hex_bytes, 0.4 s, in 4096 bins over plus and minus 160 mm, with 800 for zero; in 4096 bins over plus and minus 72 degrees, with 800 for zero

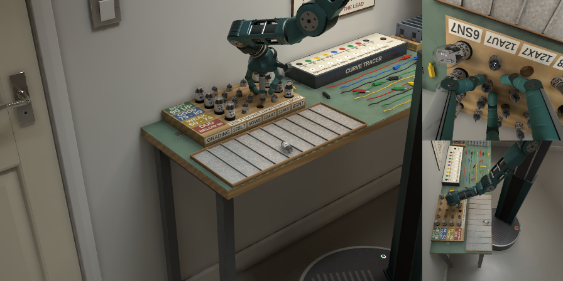R 133 804 1709, 3 99 14, -92 9 -38, 35, tips 0 -26 152, 22 12 152, -23 13 152. Base. Camera 859, -2 49 87, 100 4 0

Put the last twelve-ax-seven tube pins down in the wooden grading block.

89785A6947DA8487C5C1080080080080680F7FF800800800800800800
